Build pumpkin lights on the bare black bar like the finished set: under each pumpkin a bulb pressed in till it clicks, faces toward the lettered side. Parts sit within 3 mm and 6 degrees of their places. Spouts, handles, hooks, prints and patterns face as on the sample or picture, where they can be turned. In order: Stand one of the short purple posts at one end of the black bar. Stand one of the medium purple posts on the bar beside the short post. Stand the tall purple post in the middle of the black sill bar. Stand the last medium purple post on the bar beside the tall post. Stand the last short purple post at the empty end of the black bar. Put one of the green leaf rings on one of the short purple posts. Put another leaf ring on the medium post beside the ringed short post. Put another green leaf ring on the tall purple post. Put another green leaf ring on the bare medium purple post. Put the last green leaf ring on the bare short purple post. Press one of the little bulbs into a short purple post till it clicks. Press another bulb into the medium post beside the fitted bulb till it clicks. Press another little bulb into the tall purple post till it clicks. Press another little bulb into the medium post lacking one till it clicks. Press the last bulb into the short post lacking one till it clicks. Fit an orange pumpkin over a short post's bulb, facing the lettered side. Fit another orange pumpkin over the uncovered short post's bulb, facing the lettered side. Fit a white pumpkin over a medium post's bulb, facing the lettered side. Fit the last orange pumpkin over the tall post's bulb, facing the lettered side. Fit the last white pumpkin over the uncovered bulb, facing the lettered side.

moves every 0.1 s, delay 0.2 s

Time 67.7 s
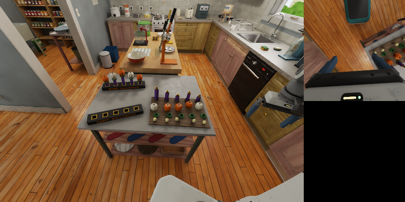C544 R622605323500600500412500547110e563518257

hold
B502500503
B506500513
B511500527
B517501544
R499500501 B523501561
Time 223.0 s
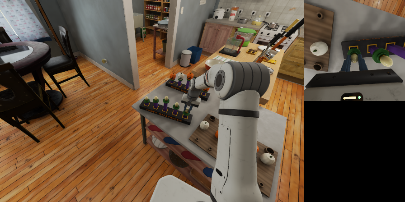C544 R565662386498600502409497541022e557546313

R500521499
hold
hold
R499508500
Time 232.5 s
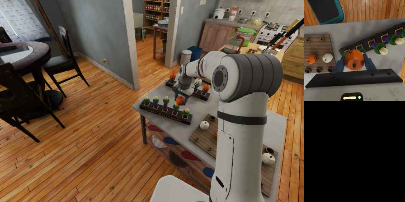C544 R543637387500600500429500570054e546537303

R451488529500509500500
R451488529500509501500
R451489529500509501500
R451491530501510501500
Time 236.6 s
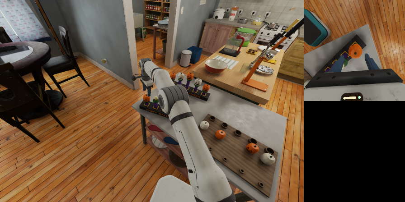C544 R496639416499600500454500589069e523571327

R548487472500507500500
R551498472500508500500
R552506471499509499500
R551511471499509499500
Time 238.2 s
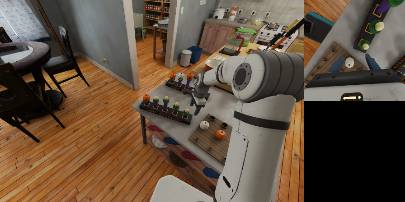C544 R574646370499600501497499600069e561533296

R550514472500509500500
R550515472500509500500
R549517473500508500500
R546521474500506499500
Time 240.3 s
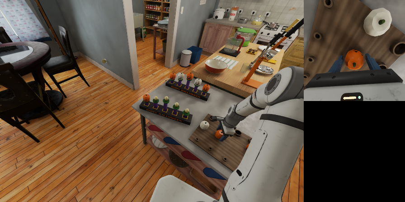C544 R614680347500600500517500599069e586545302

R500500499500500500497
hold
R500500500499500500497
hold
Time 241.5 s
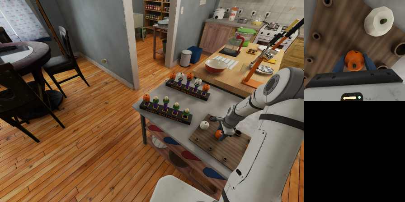C544 R614680347500600500517500599055e586545302

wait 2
R499492500
R497482502500499500500
R489470508501494500500
R481463514500486500500
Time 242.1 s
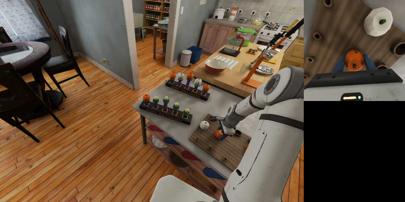C544 R614677347500600500516500599054e585543301

R475462519500476500500
R473467520500469500500
R472473520500466500500
R471476521500465500500
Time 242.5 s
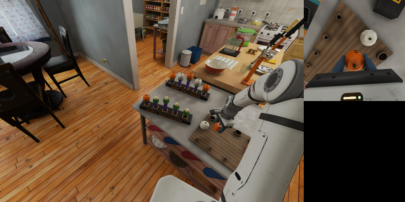C544 R605663354500600500486500599054e576537297

R471478522500465500500
R472480521500465500500
R472481521500465500500
R472481521500465500500
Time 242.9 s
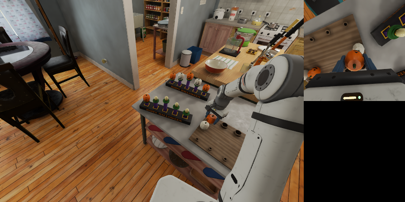C544 R593654363501600500441500580054e569535297

R472482521500465500500
R472484521500465500500
R472486521500465500500
R472487521500465500500
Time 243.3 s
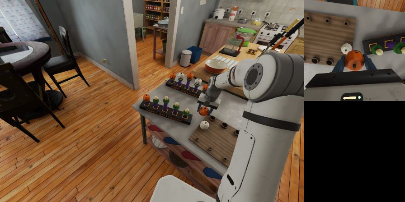C544 R582647372501600500409501542054e563534298

R472490521500465500500
R472495521500467500500
R475507519500475500500
R479518516500485500500
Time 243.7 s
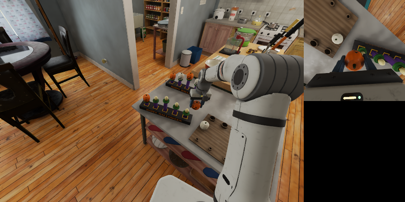C544 R570643381501600500400501494054e558536302

R488521509
R496517503500498501500
R500509499
R501503499
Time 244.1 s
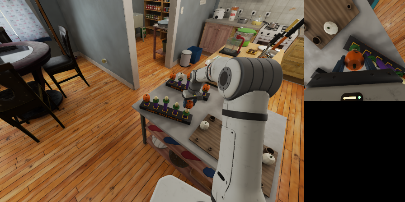C544 R565650385501600500402501480054e556541307

hold
hold
R500507500
R500515500
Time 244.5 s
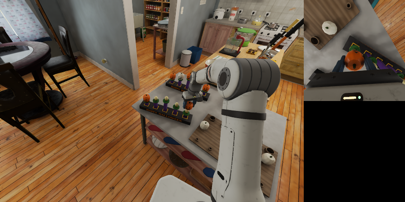C544 R565651385500600500402500480054e556541308

R500522499
R500524499
R500521499
R500517500
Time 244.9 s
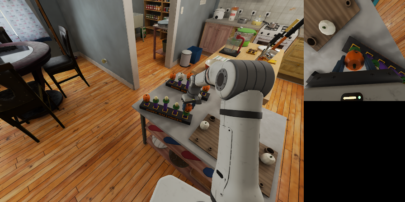C544 R565658385500600500402500480054e556544311

R500509500
hold
hold
R500502500500500499510
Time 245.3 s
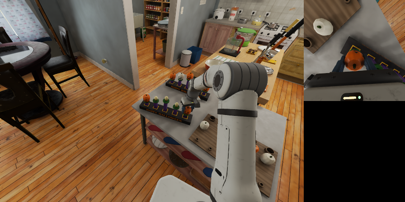C544 R565663385500600500402500480054e557546313

hold
hold
hold
R500495499
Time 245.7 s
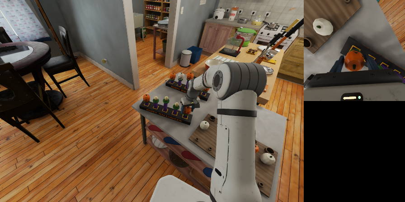C544 R565663385501600500402501480064e556546313

R500487500
R500475499
R501462499
R508460495500494500504
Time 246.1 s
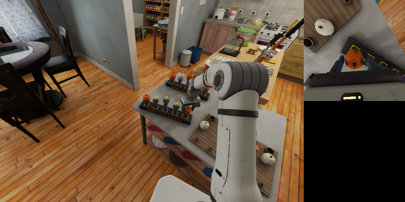C544 R565658385501600500402501480064e556544311

R518470488500484500500
R527486483500475500500
R531499481499469500500
R532509480499466500500
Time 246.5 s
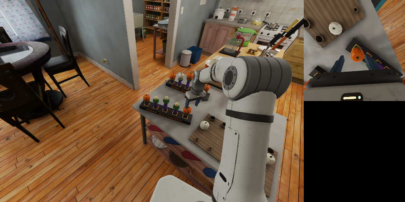C544 R573646380501600501410501457068e558537303

R532515479499465500500
R532518479500464500500
R532521480500464500500
R529526482500469500500
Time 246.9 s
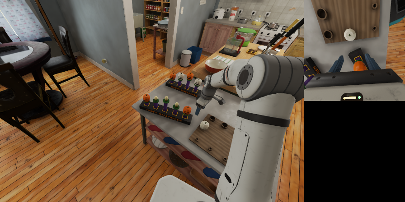C544 R586653371500600501442500419068e565536301

R524532485500478500500
R516531489500487500500
R508524495500494500500
R502514499
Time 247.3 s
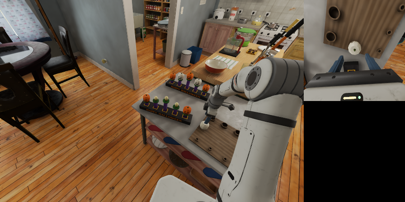C544 R594663366500600500466500406068e571540303

R500506500
hold
hold
R500507499
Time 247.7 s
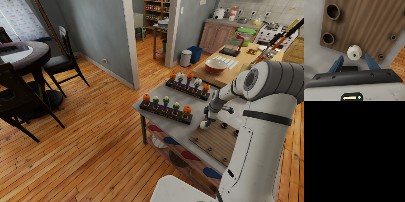C544 R595667366500600500467500406068e572542305

R501515499
R501524499
R501528500
R500525500
R500518500
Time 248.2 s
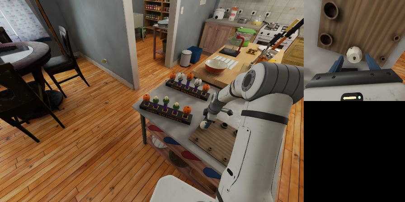C544 R595674366500600500467500406068e574546309

R500508500
hold
hold
R500500500500500500497
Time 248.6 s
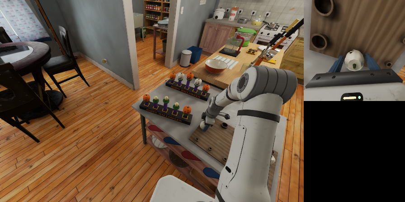C544 R595681366500600500467500406068e575549311

hold
R500500500500500500497
hold
R500499499500500500497
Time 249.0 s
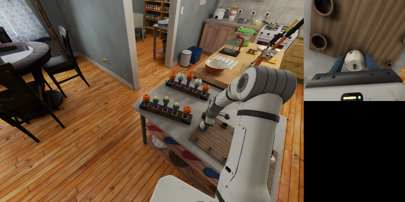C544 R595681366500600500467500406064e575549311

hold
R500500500500500500497
R500500500
R500500500500500500497
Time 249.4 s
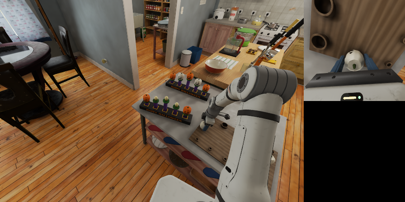C544 R595681366500600500467500406058e575549311

hold
R500499500500500500497
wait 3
R500492500
R499482500
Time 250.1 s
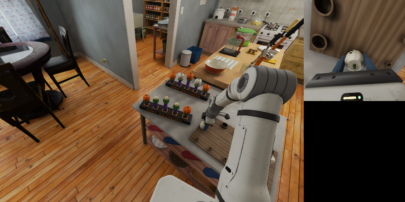C544 R595680366500600500467500406054e575549311

R496467501
R493455503500501500500
R487448507500504500500
R480449510500508500500
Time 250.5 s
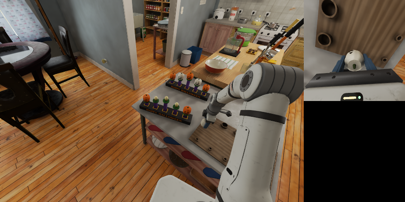C544 R594669366500600500467500406054e572542306

R472454514500517500500
R466460517500525500500
R462468519500531500500
R460475520500533500500
